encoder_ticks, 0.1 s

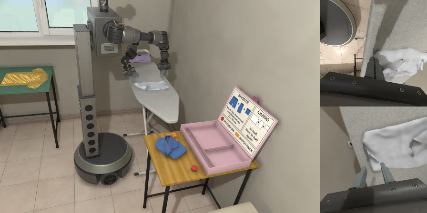R joints 82 -10 -122 57 -59 4 77, 574 1 169, 9 -1 -100, -99 9 -9, 40. L joints 63 10 -125 120 -52 -64 90, 300 61 109, 31 -24 -92, 94 -8 34, 2. Torso joints 944. Base. Camera -286 -1744 1049, 37 76 -53, 92 -39 9
2983,1938,663,2697,1378,2097,2922,40,2764,2162,622,3413,1451,1321,3076,2,944,0,0,2048

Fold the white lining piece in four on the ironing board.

2983,1942,664,2702,1379,2095,2921,40,2765,2164,620,3411,1465,1323,3058,0,944,0,0,2052
